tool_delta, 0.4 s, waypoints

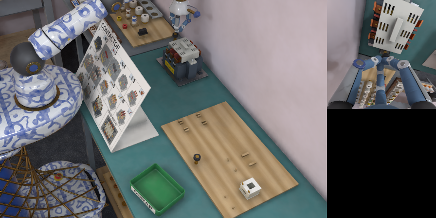R 107 996 1403, 1 100 0, -96 1 -28, 0, tips 0 -8 146, 3 5 144, -9 1 147. Base. Camera 2006, 3 73 68, 100 -4 0

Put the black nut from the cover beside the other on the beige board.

R501504500500501548527t500485500i519507502m487509500 B500500500
